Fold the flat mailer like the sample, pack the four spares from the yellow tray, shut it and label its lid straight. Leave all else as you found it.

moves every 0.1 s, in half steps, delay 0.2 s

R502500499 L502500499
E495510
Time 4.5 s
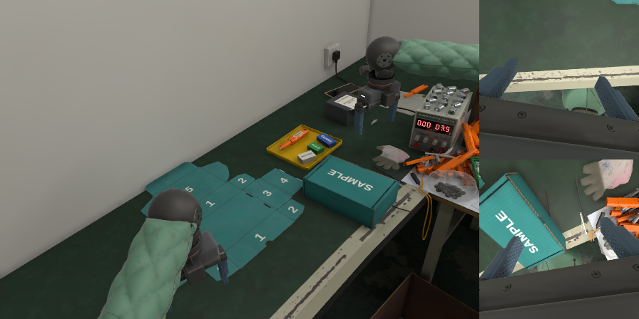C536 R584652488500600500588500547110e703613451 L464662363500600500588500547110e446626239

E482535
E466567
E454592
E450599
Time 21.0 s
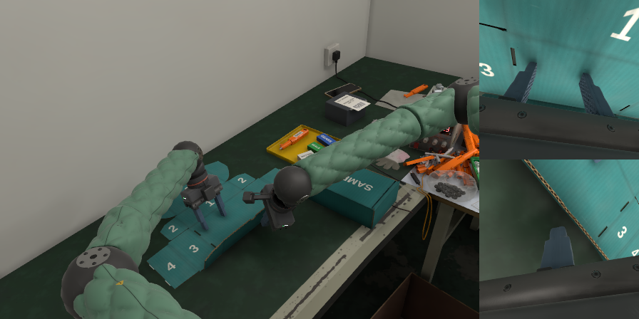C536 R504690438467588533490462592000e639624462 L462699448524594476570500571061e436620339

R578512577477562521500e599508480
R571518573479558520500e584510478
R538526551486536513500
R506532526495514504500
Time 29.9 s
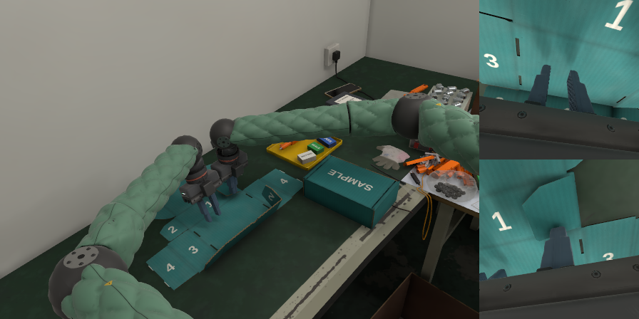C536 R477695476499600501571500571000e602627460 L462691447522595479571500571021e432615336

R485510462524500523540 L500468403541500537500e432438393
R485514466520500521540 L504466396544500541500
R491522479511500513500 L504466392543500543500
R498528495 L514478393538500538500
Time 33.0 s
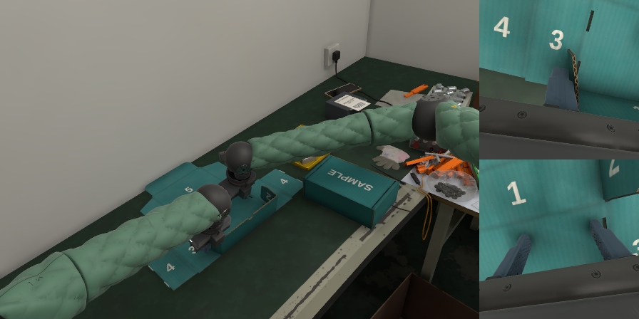C536 R476699466479596521571500570084e612632460 L460692420480596519571500570000e412602305

L540506527482500483500e525512549
L542510519484500484500e524514543
L541514509486500485500e520520534
L536512502490500490500e516522525
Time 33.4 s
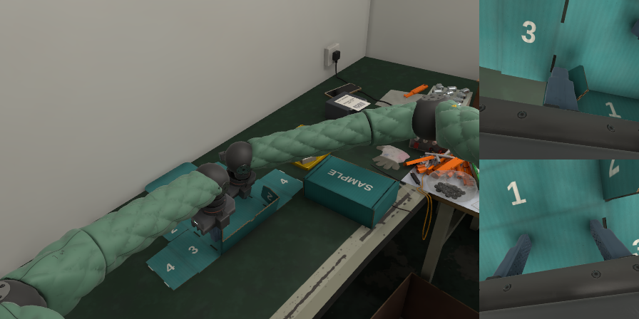C536 R476699466479596521571500570084e612631460 L468693427494600506571500571000e417605315

L530512496494500494500e510520515
L519510495498500496500e505510507
L504504498e502504504
L488494498503500502500e498498496
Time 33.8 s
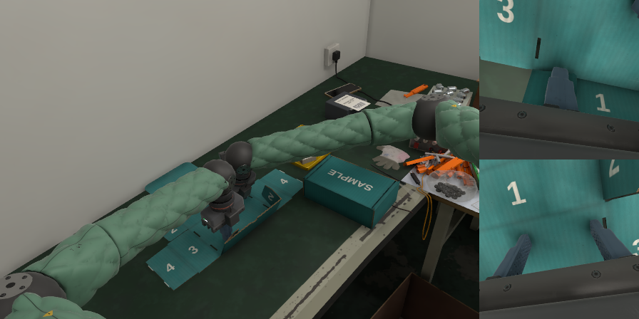C536 R476699466479596521571500570084e612631460 L474696427500600501571500571000e420607318

L455478482508500509500
L423468461513500514500
L411474443514500512500e455476413
L416492434509500508500e460484413
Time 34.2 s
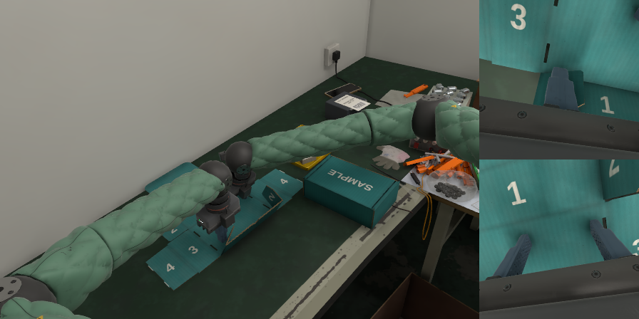C536 R476699466479596521571500570084e611631460 L465691423494600506571500570000e415604310

L413506435500500500500e466496419
Re492508498 L410514440492500493500e473508430
L410514444489500491500e480514438
L406514447490500490500e483512445
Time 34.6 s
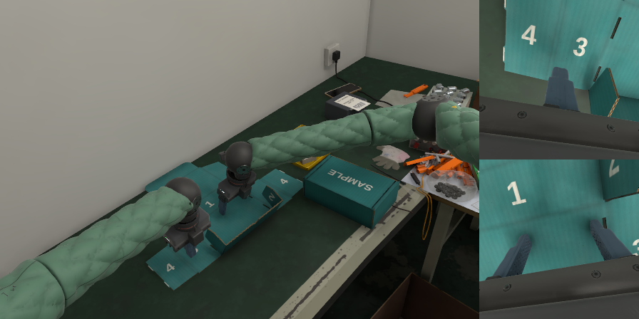C536 R476699466479595521571500570084e612632460 L448691411492599509571500570000e409601296

L411530463490500490500e490518465
L419532489492500493500e498520492
L450518499
hold
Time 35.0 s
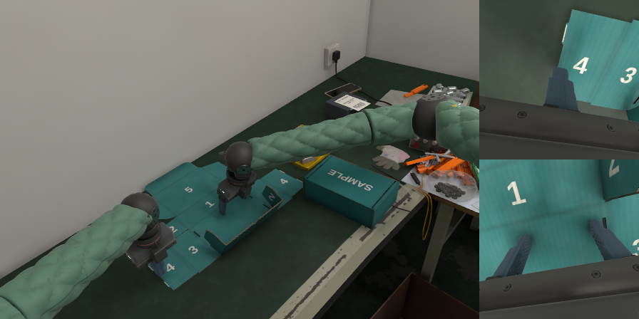C536 R476699466479596521571500570084e612631460 L426697402500600501571499570000e405605283

hold
hold
hold
hold
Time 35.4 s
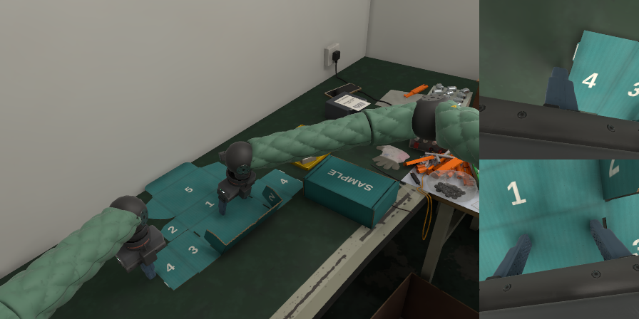C536 R476699466479596521571500570084e612631460 L424697402500600500571500570000e405605283

L499514502
L500526504
L507522508
L510508510
L509502508
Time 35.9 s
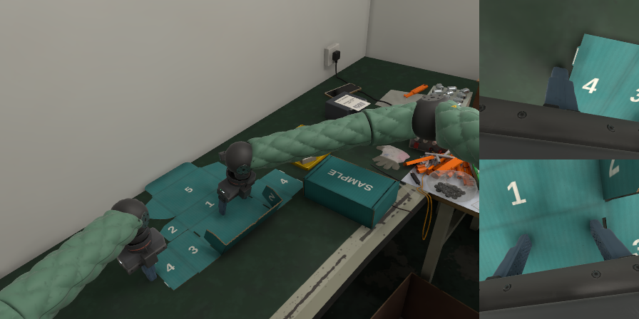C536 R476699466479596521571500570084e612631460 L424701403500600500571500570000e405607284

hold
L503490502
L505476503
L509462508
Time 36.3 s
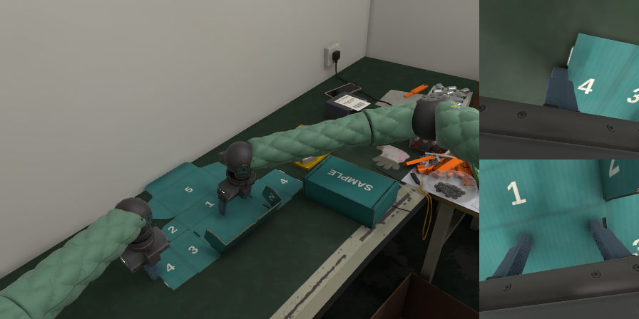C536 R476699466479596521571500570084e612631460 L425701404500600500571500570000e406607286

L515456513e503480511
L523454520e505478516
L523460520e505486519
L501482498e498496495
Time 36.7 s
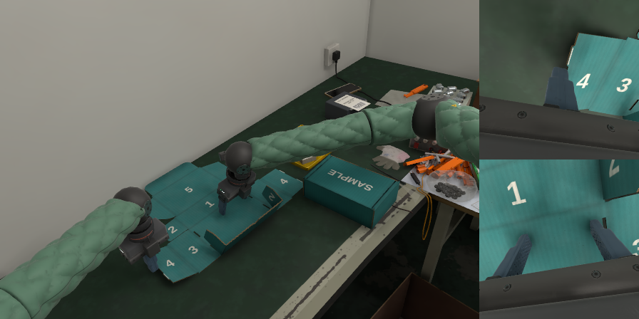C536 R476699466479596521571500570084e612631460 L426692405499600499571501570000e406604286

L471500481e493502475
L445506512e502510508
L438506561e517518556
L464512592e530520586
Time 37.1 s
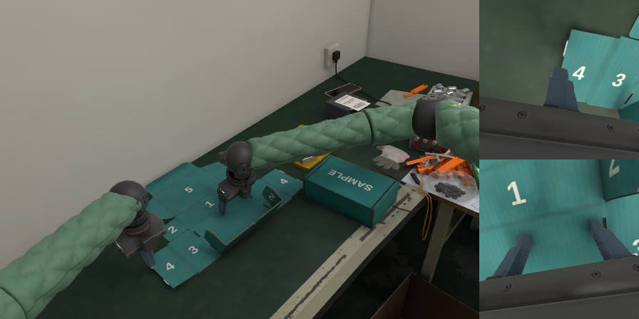C536 R476699466479595521571500570084e612631460 L421689407500600500571500570000e406602286

L493524597e538524600
L532534589e541528594
L560540573e540534584
L547524543e527520554
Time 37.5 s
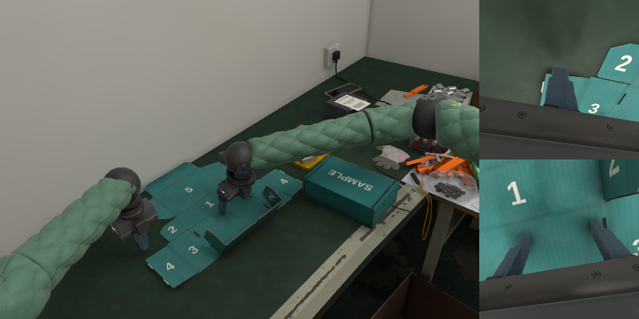C536 R476699466479596521571500570084e612631460 L419694426500600500571500570000e412607305

hold
hold
hold
L503514499
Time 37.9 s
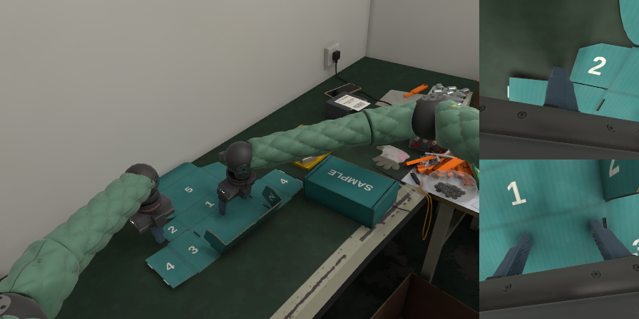C536 R476699466479596521571500570084e611631460 L425697432500600500571500570000e415608311

L505526503
L509522505
L511508509
L509502508
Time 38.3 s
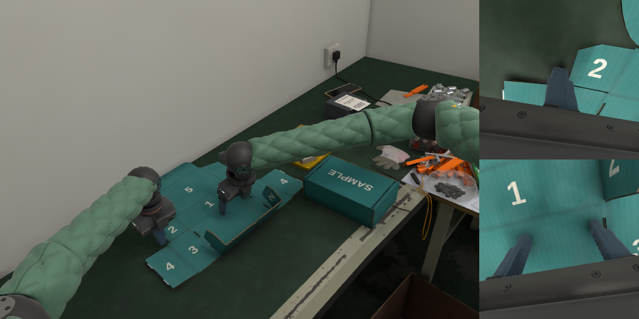C536 R476699466479596521571500570084e612631460 L426701432500600500571500570000e416610312

hold
L503492502
L505478503
L509466508
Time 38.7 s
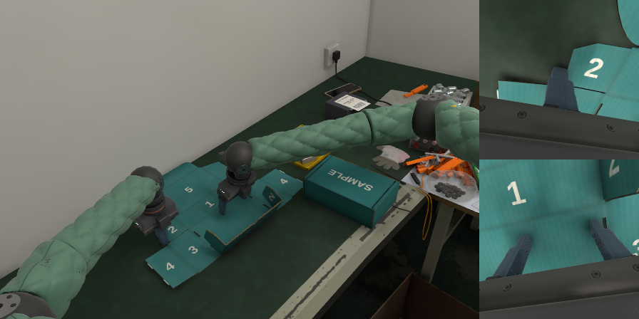C536 R476699466479596521571500570084e612631460 L427700433499600500571501570000e417610313

L514460512e506482510
L520460518e509480517
L520464518
L499484497
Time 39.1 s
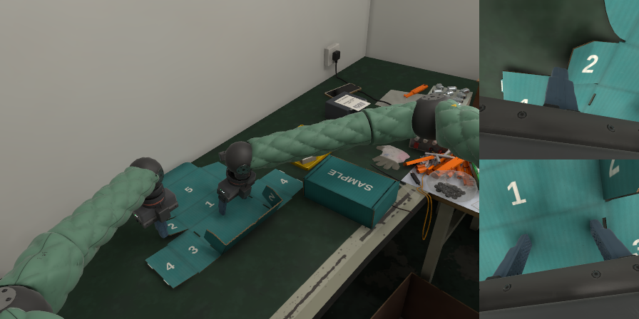C536 R475699466479596521571500570083e611630460 L428692435499600500571501570000e417606314

L477504476
L475542472
L487566486501500498500e502536501
L503550499505500496500
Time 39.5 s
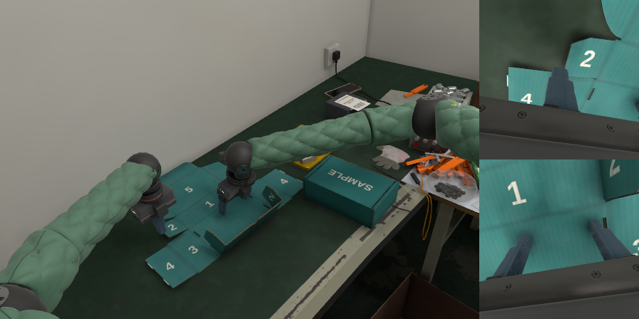C536 R475699466479595521571500570083e612631460 L426693432500600500571500570000e415607311

L508508507508500493500
L511480509511500488500
L515466511513500485500
L518462517516500484500
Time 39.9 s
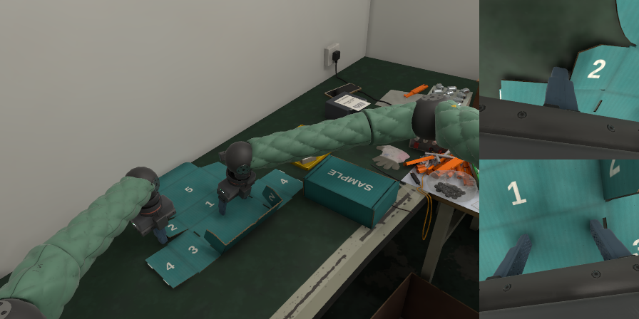C536 R475699466479596521571500570083e612631460 L427698434505600505571492570000e415611309

L524464523516500484500
L532476529511500488500
L536492534506500494500e515508527
L538496535502500501500e520496539
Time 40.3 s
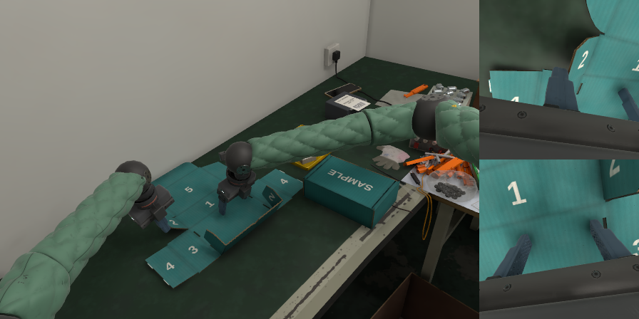C536 R475699466479595521571500570083e612631460 L431690438516597515569478569000e414612306

L536494534497500505500
L535502531493500508500
L532510529491500508500
L529518526490500510500
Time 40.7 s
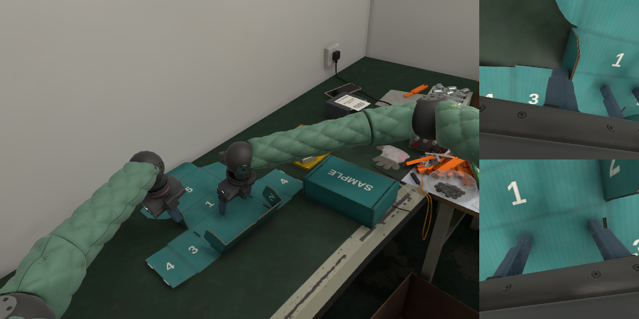C536 R475699466479596521571500570083e612631460 L439690446514598514570481569000e418611315

L526524524491500511500
L520530518491500511500
L515532513491500508500e532506546
L509532508491500508500
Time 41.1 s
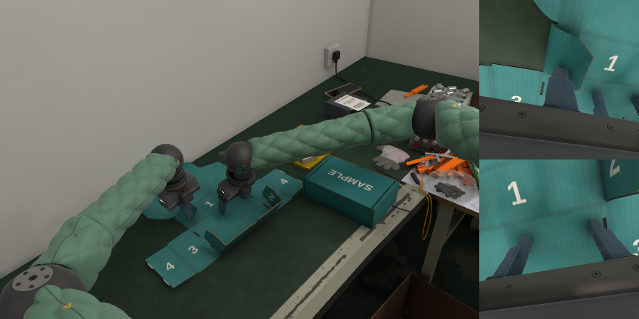C536 R475699466479596521571500570083e611631460 L445695451506600506571491570000e425611326

L505526503492500509500
L501514498494500506500
L501506498
L503484499500500500500
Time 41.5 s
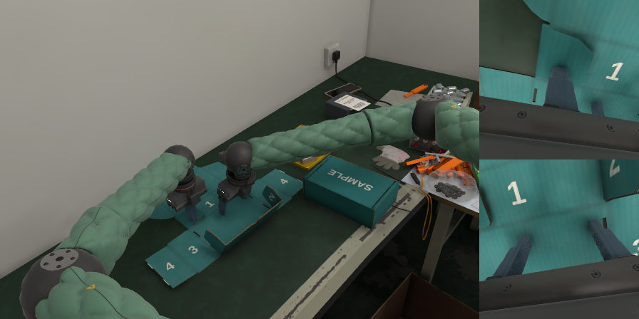C536 R475699466479595521571500570083e611632460 L446699452500600500571500570000e429611332

L501456498
L487438486e487464486
L470436476498500499511
L444448489488500489500
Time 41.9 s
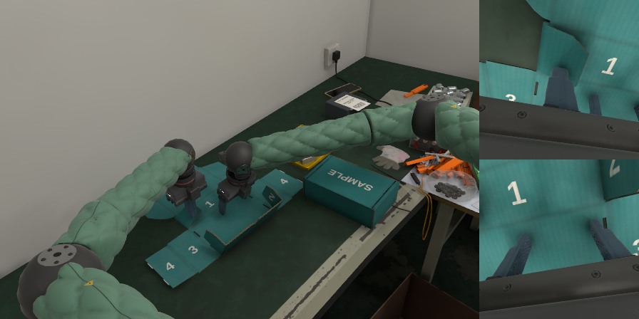C536 R475699466479596521571500570083e612632460 L446693452500600500571500570000e428609331

L429466512477500476500
L435472521474500474527
L476476514476500477500
L506482506482500483500
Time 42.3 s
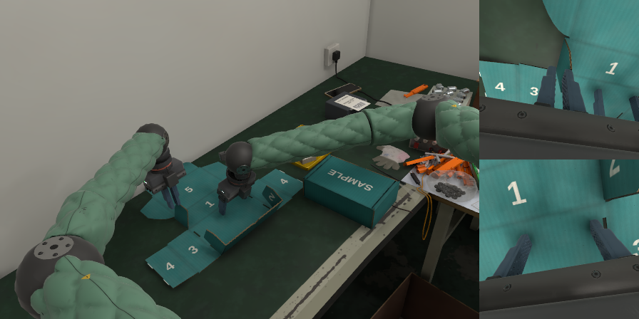C536 R475699466479596521571500570083e612631460 L432682453514598486571500570032e432606336

hold
L503498499
L499500497500500500500
hold
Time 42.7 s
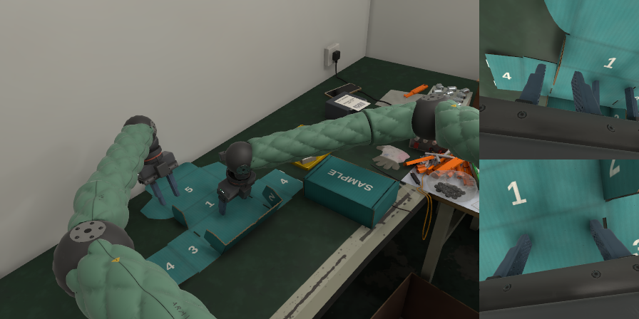C536 R475699466479596521571500570083e611631460 L432679453522595478571500570038e437608341

L502510497500500500497
L505530491500500500497
L506546485e502520501
L506548485500500500497e502522497
